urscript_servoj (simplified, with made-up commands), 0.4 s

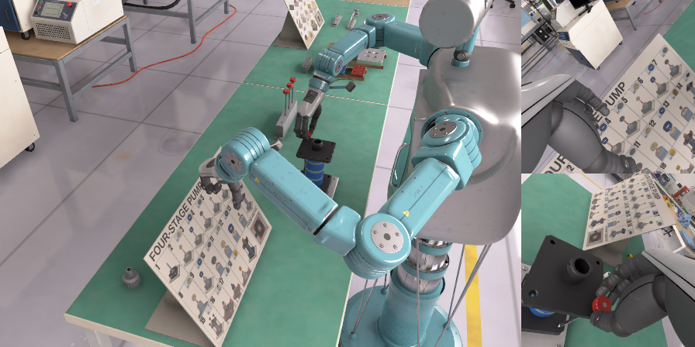R joints 89 50 -92 120 78 -49 7, 420 -99 990, 0 0 -100, 41 91 0, 16, tips 15 31 124, 24 62 125, 6 62 125. L joints 64 70 -37 96 89 -76 2, 506 386 1108, -5 -13 -99, -94 34 0, 44, tips 15 -6 124, 15 -87 125, 6 -44 74. Torso joints 337. Base. Camera 191 1106 1783, 24 -75 -62, -95 -30 0
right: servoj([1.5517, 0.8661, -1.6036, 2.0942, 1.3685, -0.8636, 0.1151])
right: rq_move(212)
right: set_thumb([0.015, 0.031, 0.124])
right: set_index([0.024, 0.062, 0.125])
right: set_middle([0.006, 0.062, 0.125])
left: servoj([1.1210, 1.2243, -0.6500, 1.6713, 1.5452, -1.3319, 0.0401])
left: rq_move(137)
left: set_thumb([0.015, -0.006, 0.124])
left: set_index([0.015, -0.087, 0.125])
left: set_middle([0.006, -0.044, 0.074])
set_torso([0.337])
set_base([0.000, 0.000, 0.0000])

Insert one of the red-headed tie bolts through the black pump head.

right: servoj([1.4475, 0.7582, -1.5322, 2.2919, 0.7783, -1.3437, 1.2122])
right: rq_move(250)
right: set_thumb([0.016, 0.048, 0.119])
right: set_index([0.022, 0.055, 0.123])
right: set_middle([0.006, 0.053, 0.120])
left: servoj([1.1213, 1.2220, -0.6514, 1.6694, 1.5430, -1.3321, 0.0396])
left: rq_move(138)
left: set_middle([0.006, -0.043, 0.074])
set_base([0.000, 0.000, 0.0001])
